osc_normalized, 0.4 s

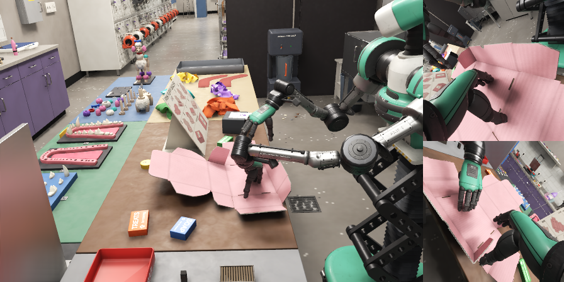R 530 -102 909, 9 0 -100, 87 48 8, 95, tips 15 -8 124, 21 102 125, 4 102 125, -13 102 122, -28 100 104. L 574 83 816, 12 -7 -99, 47 88 0, 92, tips 17 5 124, 21 -101 125, 4 -102 125, -13 -102 122, -28 -101 104. Base. Camera 663 1177 1476, 4 -92 -40, -100 -2 -5

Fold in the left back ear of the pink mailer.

[0.083, 0.016, 0.035, -0.054, -0.039, 0.435, -0.97, 0.000, 0.000, 0.000, 0.000, 0.000, 0.000, 0.000, 0.000, 0.000, 0.000, 0.000, 0.000, 0.000, 0.000, 0.000, 0.000, 0.000, 0.000, 0.000, 0.000, 0.000, -0.87, 0.000, 0.000, 0.000, 0.000, 0.000, 0.000, -0.006, 0.005, 0.003, 0.000, 0.000, 0.000, 0.000, 0.000, 0.000, 0.000, 0.000, 0.000]
